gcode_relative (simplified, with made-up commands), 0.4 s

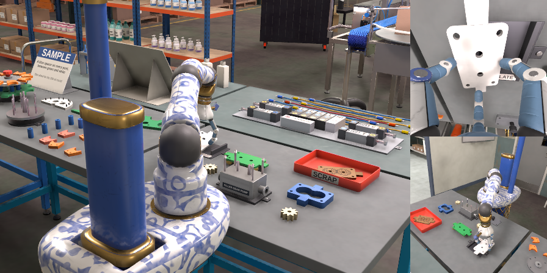R 586 369 45, -8 11 -99, -49 -87 -5, 84, tips 0 -51 147, 43 25 146, -43 25 147. Base. Camera -877 -813 784, 73 57 -36, 62 -79 1

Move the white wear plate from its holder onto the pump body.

G91 G1 X-0.4 Y-5.8 Z10.3 A1.6 B1.9 C0.3 S52.7
M100 (thumb) 0.0 14.2 -2.0
M100 (index) -15.2 -8.0 -3.3
M100 (middle) 19.4 -10.8 -4.3
